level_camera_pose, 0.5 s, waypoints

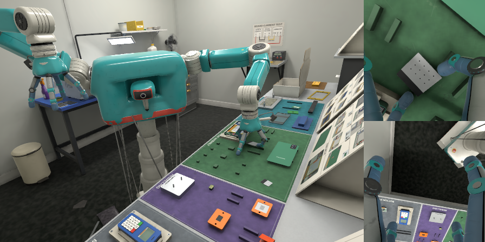R -380 159 608, 1 100 -1, 94 0 34, 126, tips 0 -73 123, 72 0 123, 0 72 123, -72 0 123. L 252 440 754, 10 99 2, 67 -6 -74, 48, tips 0 31 111, 97 0 108, 0 -31 111, -94 0 111. Base. Camera 447, -3 39 92, 100 7 0
R405540402501600499594500534126t500500500i500500500m500500500r500500500 L563610439510599502567494426048t500500500i500500500m500500500r500500500 B500500500

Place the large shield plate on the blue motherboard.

L563609439510599502567494426023t500492500i499500500m500508500r497500497
